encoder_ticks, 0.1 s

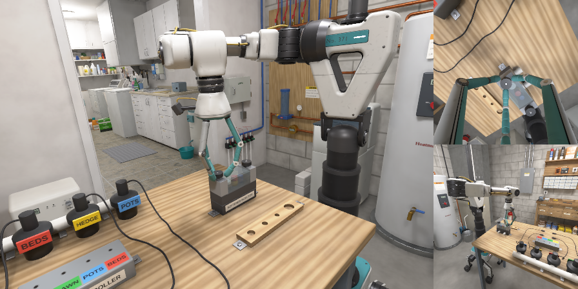R joints 97 45 -100 104 -88 83 41, 477 -138 110, 0 0 -100, -95 -30 0, 31, tips 0 -21 199, 19 11 199, -19 11 199. Torso joints 389. Base. Camera 858 274 365, -65 -70 -30, -71 70 -7
3154,2565,907,3237,1051,2994,2514,31,0,-21,199,19,11,199,-19,11,199,389,0,0,2048

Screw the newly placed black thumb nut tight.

3155,2563,909,3235,1054,2995,2092,32,0,-22,199,20,11,199,-20,12,199,388,0,0,2048
